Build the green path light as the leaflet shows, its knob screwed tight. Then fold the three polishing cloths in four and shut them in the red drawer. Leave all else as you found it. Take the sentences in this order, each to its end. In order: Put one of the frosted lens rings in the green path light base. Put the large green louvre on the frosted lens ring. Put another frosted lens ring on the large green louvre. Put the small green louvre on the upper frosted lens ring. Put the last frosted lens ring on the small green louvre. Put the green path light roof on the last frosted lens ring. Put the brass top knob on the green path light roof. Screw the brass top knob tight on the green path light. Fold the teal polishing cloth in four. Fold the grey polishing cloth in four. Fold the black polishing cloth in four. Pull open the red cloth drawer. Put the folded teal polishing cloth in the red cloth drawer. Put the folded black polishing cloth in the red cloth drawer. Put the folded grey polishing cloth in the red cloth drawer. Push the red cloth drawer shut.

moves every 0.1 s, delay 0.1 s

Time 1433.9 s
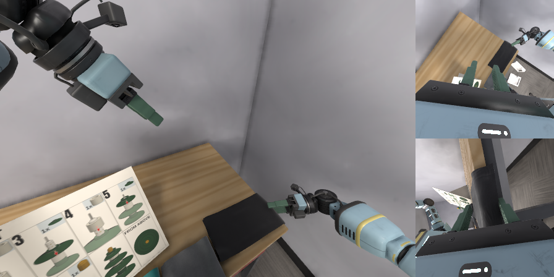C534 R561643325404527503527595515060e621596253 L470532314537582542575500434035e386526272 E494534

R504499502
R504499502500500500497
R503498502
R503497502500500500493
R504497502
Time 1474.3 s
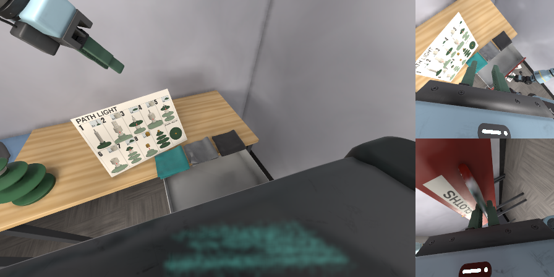C548 R521681284418527550512594469012e610604270 L447530327528582549587500450035e380528264 E483549

R510501488
R510501488
R510501487
R510501487
R510501487
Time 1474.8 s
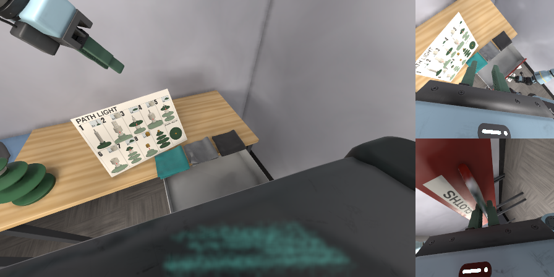C548 R523681282418527550512594469012e611604269 L447530327528582549587500450035e380528264 E483549

R510501487
R510501487
R510501488
R510501488
R510501488
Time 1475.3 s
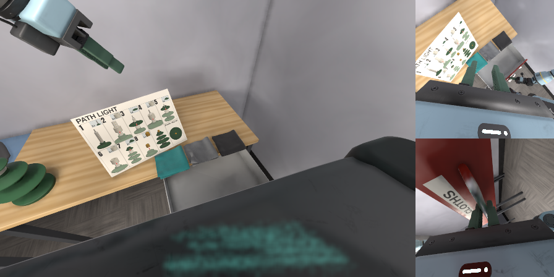C548 R524681279418527550512594469012e611604268 L447530327528582549587500450035e380528264 E483549

R510501487
R510501487
R510501487
R510501488
R510501488
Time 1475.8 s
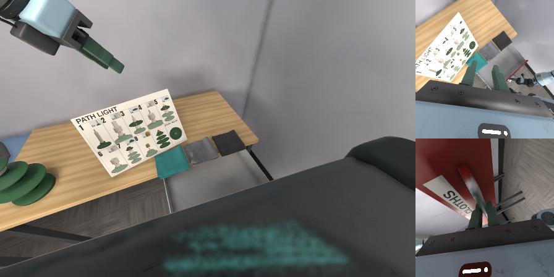C548 R525681276418527550512594469012e612604266 L447530327528582549587500450035e380528264 E483549

R510501488
hold
hold
hold
R509501493500499499512
